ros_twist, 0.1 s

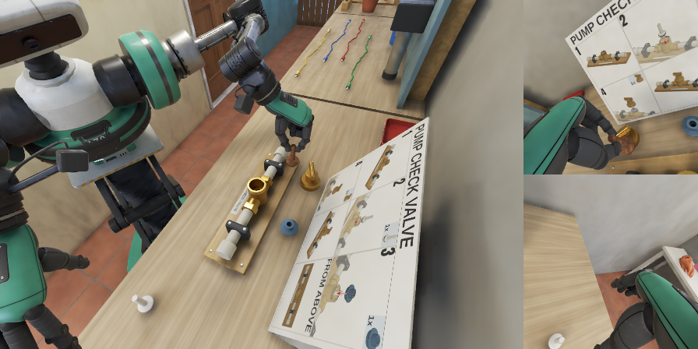R 547 -90 1046, 0 0 -100, 96 -30 0, 96, tips 15 -12 123, 21 106 124, 4 106 125, -13 107 122, -28 104 102. L 468 373 1009, 1 -1 -100, -67 -74 0, 0, tips 15 -37 124, 16 -59 125, 6 -44 65, -9 -41 58, -21 -39 52. Base. Camera 770 90 1396, -55 35 -76, 58 81 -5

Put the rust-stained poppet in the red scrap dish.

right_twist: {linear: {x: 0.000, y: 0.000, z: 0.000}, angular: {x: 0.00, y: 0.00, z: 0.00}}
right_gripper: {position: 0.096}
right_thumb: {thumb_x: 0.000, thumb_y: 0.000, thumb_z: 0.000}
right_index: {index_x: 0.000, index_y: 0.000, index_z: 0.000}
right_middle: {middle_x: 0.000, middle_y: 0.000, middle_z: 0.000}
right_ring: {ring_x: 0.000, ring_y: 0.000, ring_z: 0.000}
right_little: {little_x: 0.000, little_y: 0.000, little_z: 0.000}
left_twist: {linear: {x: 0.054, y: 0.262, z: 0.005}, angular: {x: 0.00, y: 0.00, z: 0.00}}
left_gripper: {position: 0.000}
left_thumb: {thumb_x: 0.000, thumb_y: 0.000, thumb_z: 0.000}
left_index: {index_x: 0.000, index_y: 0.000, index_z: 0.000}
left_middle: {middle_x: 0.000, middle_y: -0.011, middle_z: -0.006}
left_ring: {ring_x: 0.000, ring_y: 0.000, ring_z: 0.000}
left_little: {little_x: 0.000, little_y: 0.000, little_z: 0.000}
cmd_vel: {linear: {x: 0.000, y: 0.000}, angular: {z: 0.00}}
